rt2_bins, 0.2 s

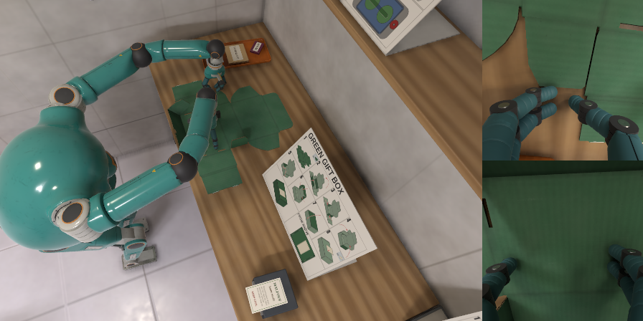R 560 63 868, 1 0 -100, -1 100 0, 112, tips 0 -66 146, 12 64 147, -12 64 147. L 648 293 869, -7 6 -100, -100 -5 6, 13, tips 0 16 145, 12 -15 147, -12 -14 147. Base. Camera 399 -648 1979, 19 43 -88, 94 -35 3

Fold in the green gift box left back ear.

0 128 128 128 128 128 128 29 128 128 128 128 128 128 128 128 128 128 128 128 128 128 128 228 128 128 128 128 128 128 128 128 128 128 128 128
